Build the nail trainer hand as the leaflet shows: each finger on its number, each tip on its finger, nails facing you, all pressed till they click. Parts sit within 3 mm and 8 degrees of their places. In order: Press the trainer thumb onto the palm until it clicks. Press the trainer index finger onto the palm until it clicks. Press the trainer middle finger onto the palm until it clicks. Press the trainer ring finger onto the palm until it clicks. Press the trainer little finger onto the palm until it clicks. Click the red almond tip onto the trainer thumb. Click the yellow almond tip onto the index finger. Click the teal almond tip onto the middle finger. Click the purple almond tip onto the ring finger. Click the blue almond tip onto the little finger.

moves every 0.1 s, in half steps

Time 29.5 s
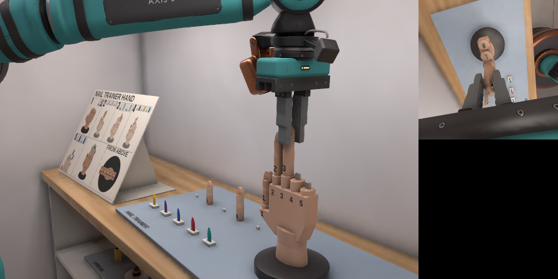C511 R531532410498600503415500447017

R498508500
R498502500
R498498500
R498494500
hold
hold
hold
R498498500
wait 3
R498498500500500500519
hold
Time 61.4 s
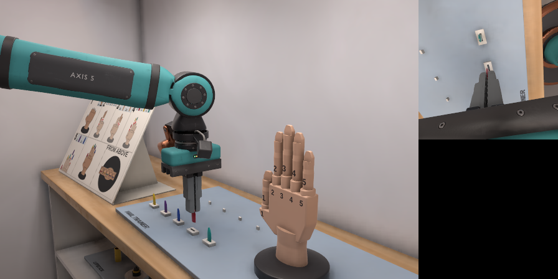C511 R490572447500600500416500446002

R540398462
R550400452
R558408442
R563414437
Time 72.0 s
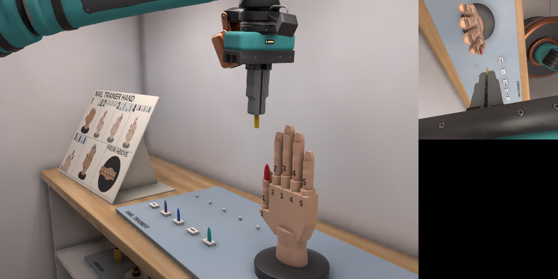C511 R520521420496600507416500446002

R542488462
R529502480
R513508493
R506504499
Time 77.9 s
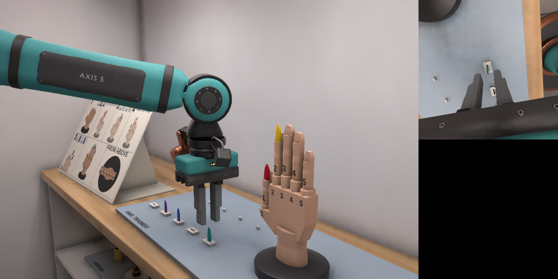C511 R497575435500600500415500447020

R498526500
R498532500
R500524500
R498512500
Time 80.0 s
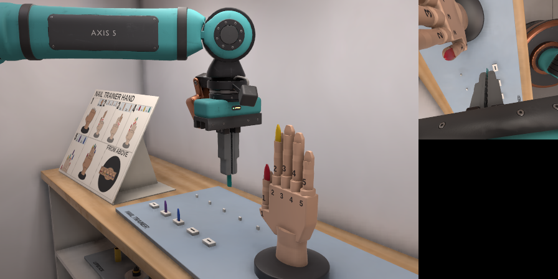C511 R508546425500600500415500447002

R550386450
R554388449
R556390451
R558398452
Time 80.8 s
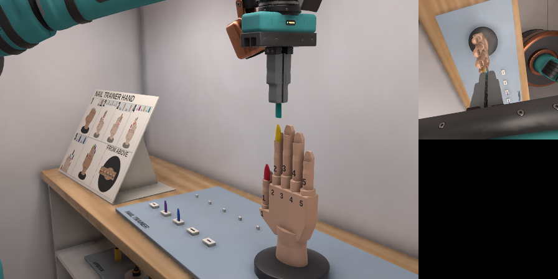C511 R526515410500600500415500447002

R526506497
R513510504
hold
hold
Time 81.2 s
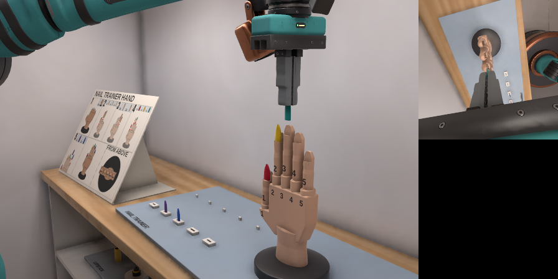C511 R529517410500600500415500447002

hold
R498510500
R498520500
R498524500
R498522502
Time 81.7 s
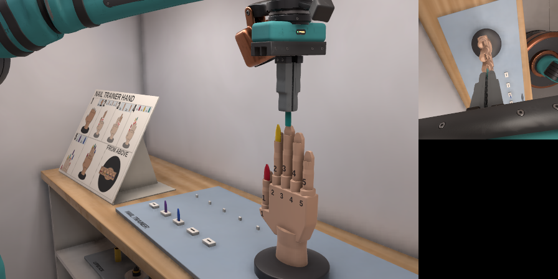C511 R529520410500600500415500447002

R498516502
R498512500
R498510500
R498510500
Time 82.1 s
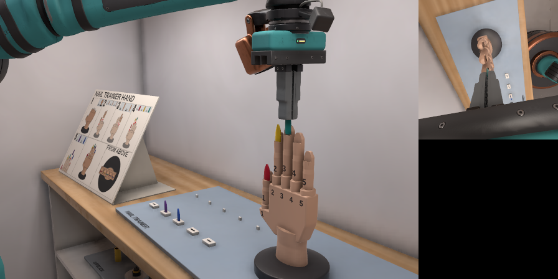C511 R529522410500600500415500447002

R498506500
hold
hold
hold
R498508500
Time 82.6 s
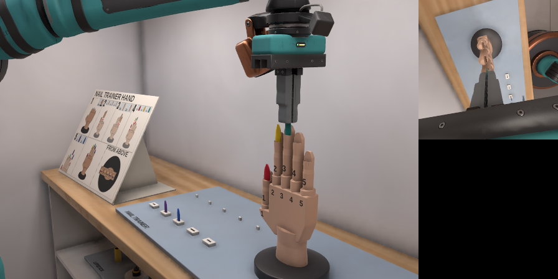C511 R529524411500600500415500447002

R498516500
R498518500
hold
R500510500
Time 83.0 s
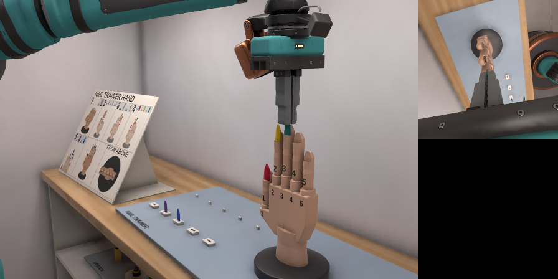C511 R529524411500600500415500447002

R500502500
R498498500
R498494500
hold
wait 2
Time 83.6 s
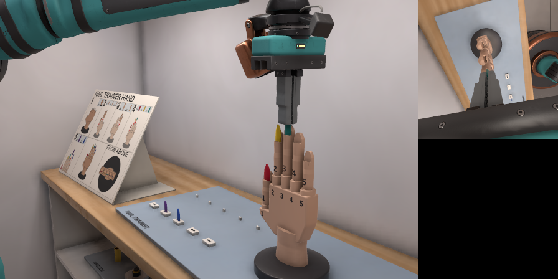C511 R529524411499600500415500447002

R496494501500500498518
hold
hold
hold
hold
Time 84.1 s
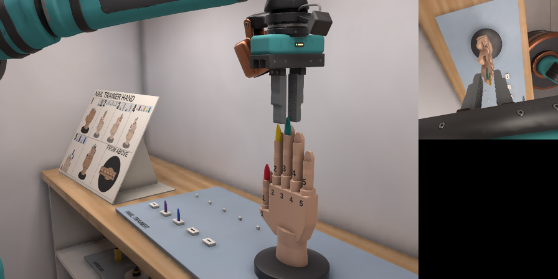C511 R529524411500600500415500447020

hold
R494478503
R489460508
R474454525
R458468545
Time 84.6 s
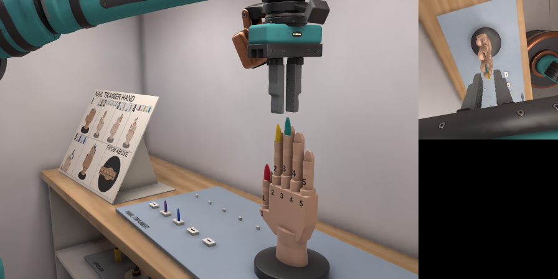C511 R528519412500600500415500447020

R438496569
R423524586
R416548593
R416560593
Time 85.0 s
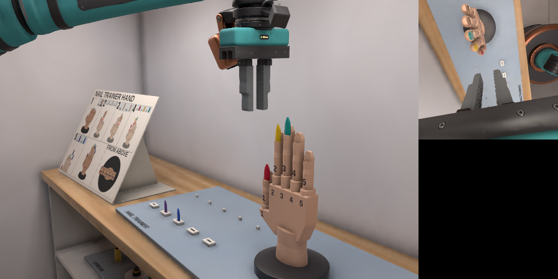C511 R516521425500600499415500447020

R417570589
R419574587
R421578586
R423580586
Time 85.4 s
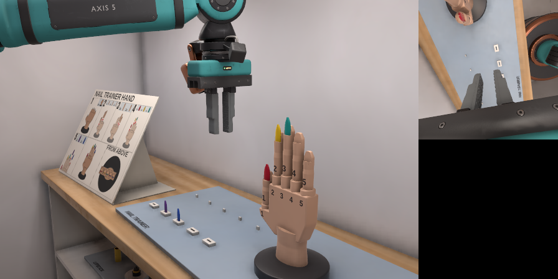C511 R502534441500600499415500447020

R424582583
R424584581
R424586581
R426588581
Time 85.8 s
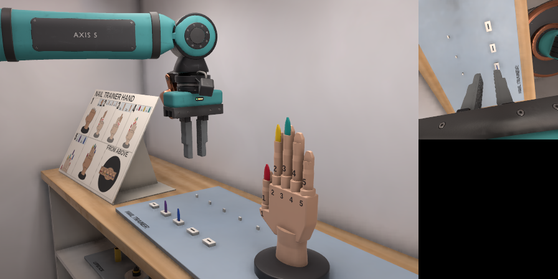C511 R489549455500600499415500447020

R427590579
R429590576
R436584569
R446576559
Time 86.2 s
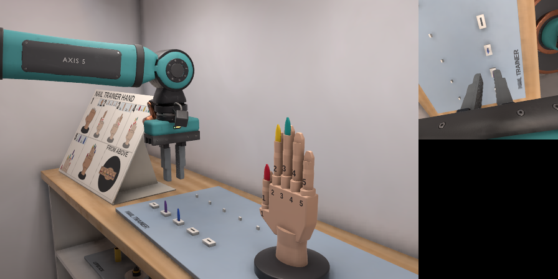C511 R477565469500600499415500447020

R463562540
R478546522
R490526510
hold
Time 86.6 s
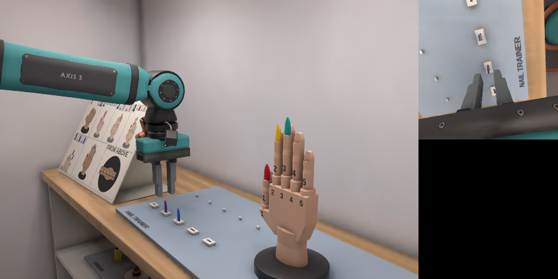C511 R472574474500600499415500447020

hold
hold
R498512498
R498526498
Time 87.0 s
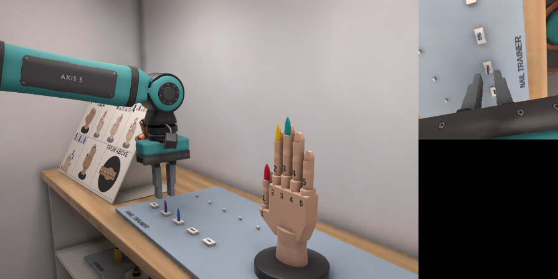C511 R472576474500600500415500447020

R498532500
R498524500
R498514500
hold
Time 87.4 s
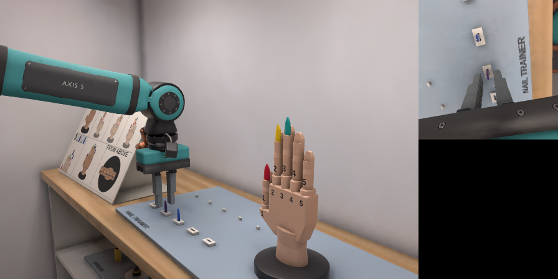C511 R472580474500600500415500447020

hold
R500498498500500500480
hold
hold
R498498500
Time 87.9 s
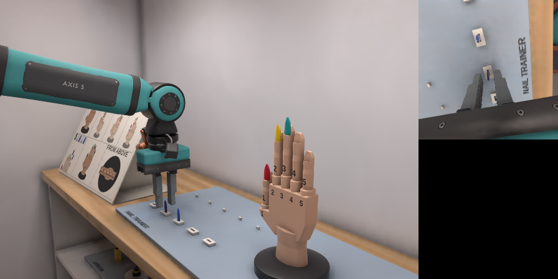C511 R472580474500600500415500447020

hold
hold
hold
hold
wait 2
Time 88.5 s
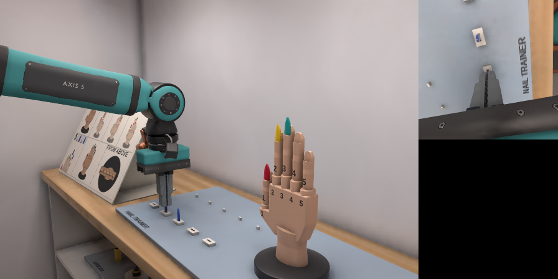C511 R472580474500600500415500447002

R498476498
R501452496
R513424481
R528412462
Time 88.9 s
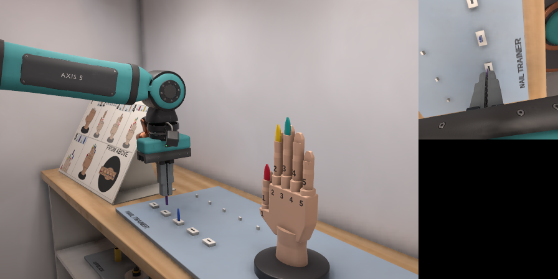C511 R474572473500600500415500447002

R542406443
R552408429500500500500
R557412422
R562414417
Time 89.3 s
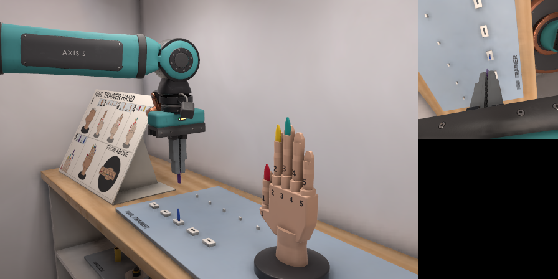C511 R481558462500600501416500446002

R563418415
R565422412
R567426412
R567428412
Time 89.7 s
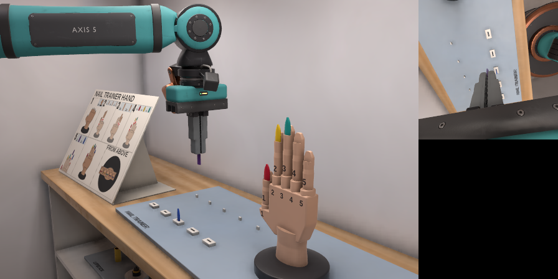C511 R494542446500600501416500446002

R569430412
R569430410
R570430409
R570432407
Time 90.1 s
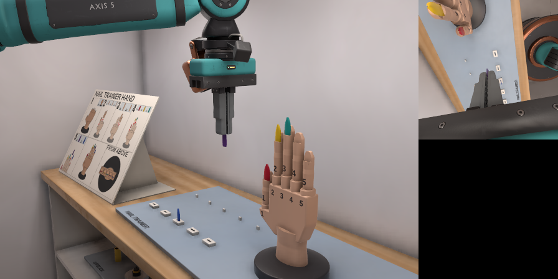C511 R506530431500600501416500446002

R572434407
R572438409
R573440411
R571444413
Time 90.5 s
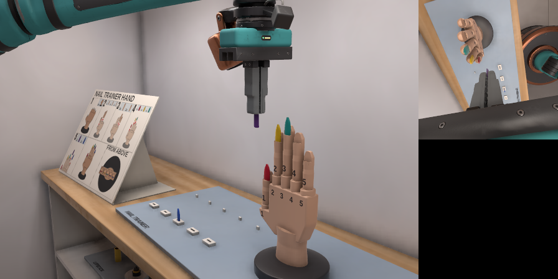C511 R517521417500600501416500446002

R565452423
R555466437
R544490461
R534512484
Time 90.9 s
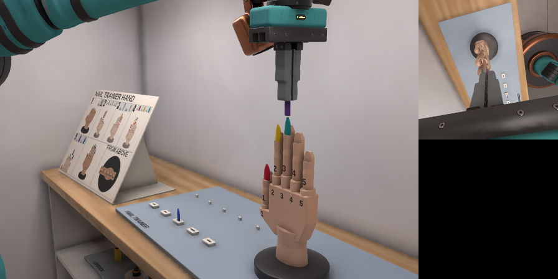C511 R529515405500600501415500447002

R524526499
R518528507
R509518506
R503508504
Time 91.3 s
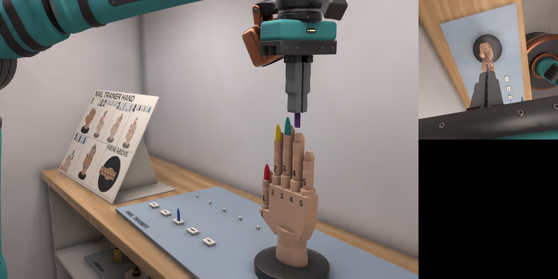C511 R532519406500600500415500447002

R498500502
hold
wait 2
R498508500
R498520500
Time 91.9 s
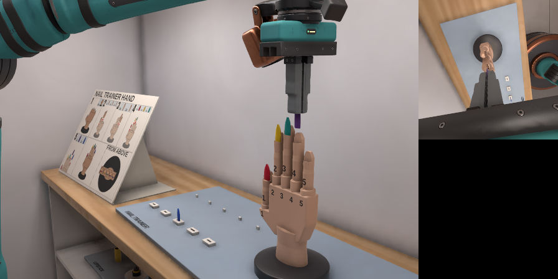C511 R532520406500600500416500447002

R498524500
R500522502
R500516502
R498514500
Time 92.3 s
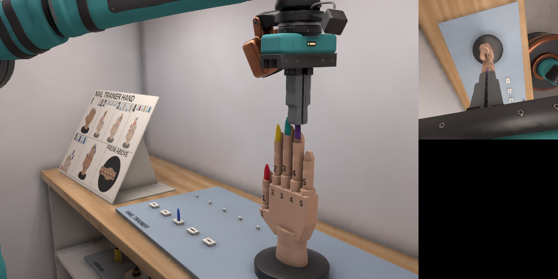C511 R532524406500600500416500447002

R498510500
R498510500
hold
hold
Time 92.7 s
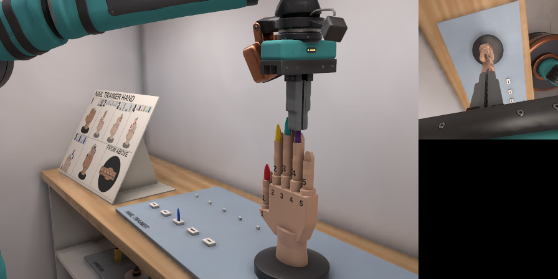C511 R532526406500600500416500447002

hold
hold
R498508500
R498516500
R498518500
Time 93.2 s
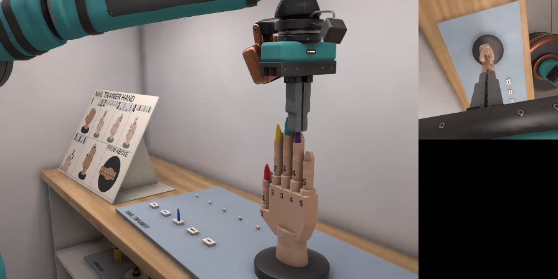C511 R532526406500600500416500447002

hold
R500510500
R500502500
R498498500
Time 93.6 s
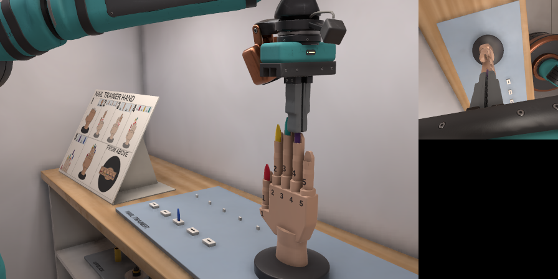C511 R532527406500600500416500447002

R496496501
R496494501
hold
hold
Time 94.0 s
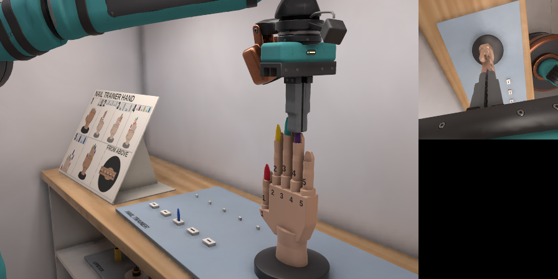C511 R532527406500600500416500447002

R496494501500500500518
hold
hold
hold
hold
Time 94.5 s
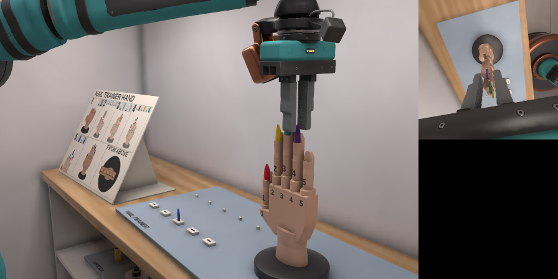C511 R532526406500600500416500447020

hold
R498476500
R498454500
R496438501
R491442506
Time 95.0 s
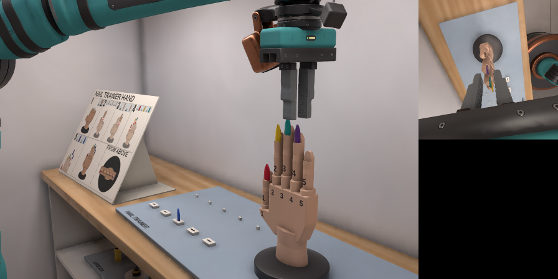C511 R532520406500600500416500447020

R478464522
R461490540
R440518562
R427538577
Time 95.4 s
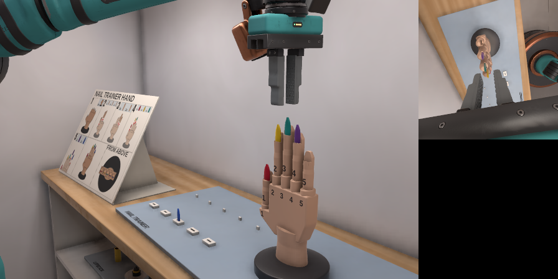C511 R527517412500600500415500447020

R420552584
R418560585
R420566584
R422570582
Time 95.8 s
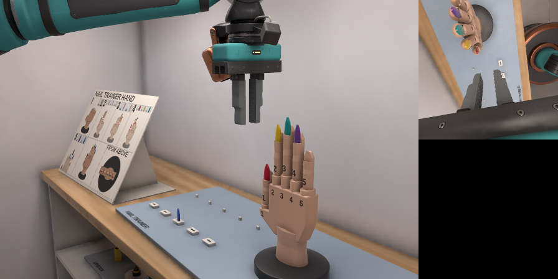C511 R513528426500600499415500447020

R421572580
R423574580
R425576577
R427578577
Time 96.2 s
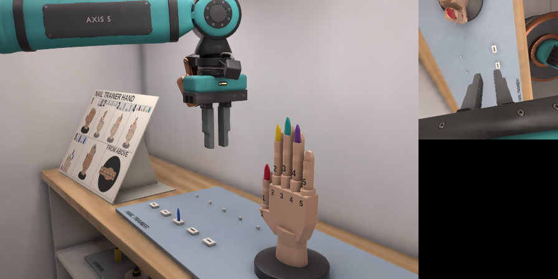C511 R500541440500600499415500447020

R429582574
R430584572
R434590569
R439592564
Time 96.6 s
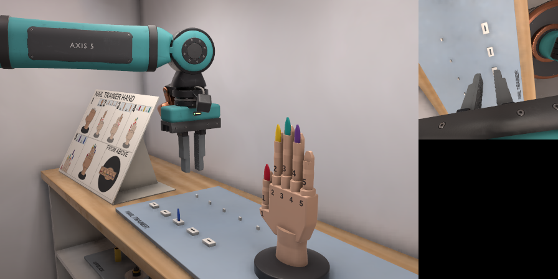C511 R489554452500600499415500447020

R449590552
R462582538
R478566522
R488548510
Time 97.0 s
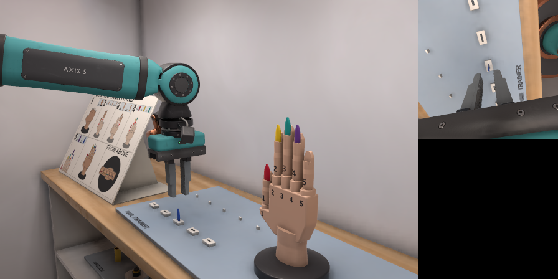C511 R481571461500600499415500447020

R494526503
hold
hold
hold
